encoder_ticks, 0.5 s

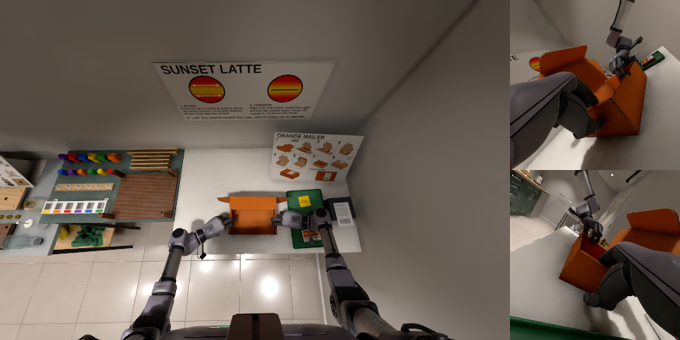R joints -7 8 71 79 -74 -111, 288 -120 35, 9 47 -88, 15 86 48, 37, tips 15 21 124, 23 73 125, 5 73 125, -11 40 66, -27 38 60. L joints -16 11 76 103 -59 -119, 288 121 58, 34 -53 -77, -37 68 -63, 16, tips 13 -30 123, 21 -58 123, 5 -64 125, -12 -44 55, -28 -40 51. Torso joints 739. Base. Camera 216 -1 976, 36 -1 -93, -2 -100 0
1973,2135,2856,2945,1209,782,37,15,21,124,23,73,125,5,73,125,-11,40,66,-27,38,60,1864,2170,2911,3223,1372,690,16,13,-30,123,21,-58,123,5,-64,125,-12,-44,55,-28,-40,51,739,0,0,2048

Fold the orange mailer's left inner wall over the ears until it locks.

1975,2142,2848,2954,1207,773,23,15,19,124,22,60,123,5,59,119,-12,40,65,-27,38,60,1859,2181,2913,3236,1382,688,24,15,-18,124,23,-73,125,5,-49,112,-12,-41,62,-27,-38,57,738,0,0,2048
